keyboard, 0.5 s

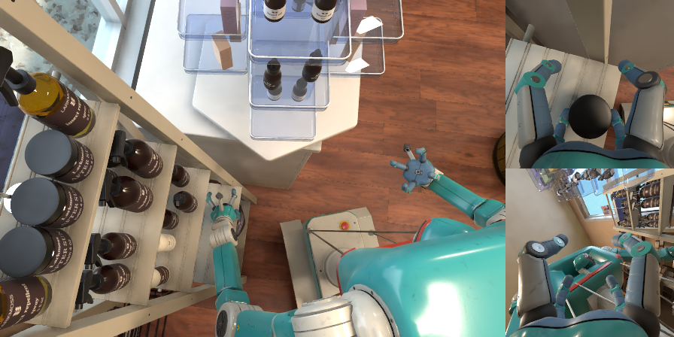R 430 897 199, -61 -79 -6, -31 31 -90, 83, tips 0 -48 123, 48 0 123, 0 48 123, -48 0 123. L -105 1197 140, -8 81 59, 62 -42 66, 99, tips 0 59 123, 58 0 123, 0 -54 124, -56 0 124. Camera 1784, 0 98 22, 100 0 0

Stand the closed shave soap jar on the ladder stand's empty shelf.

L> d15 r25 s20 z21 thumb 0 8 0 index 9 0 0 middle 0 -11 -1 ring -9 0 -1
